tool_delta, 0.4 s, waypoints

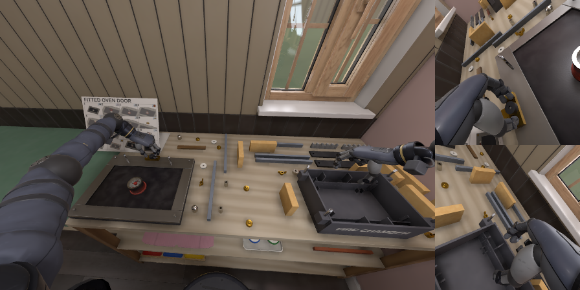R 462 413 312, 0 100 0, -45 0 89, 63, tips 15 8 124, 23 86 126, 6 86 125, -10 40 66, -21 39 60. L -345 538 518, -1 100 0, -100 -1 0, 33, tips 15 -23 124, 25 -71 125, 6 -71 125, -10 -41 61, -22 -39 55. Base. Head 8 42. Camera 598, 0 67 74, 100 0 0

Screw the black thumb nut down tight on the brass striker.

R500500500500500500501t500500500m500500500r500500500l500500500 L501500501501500454499t500500500i500500500m500500500r500501505l500500503 B500500500
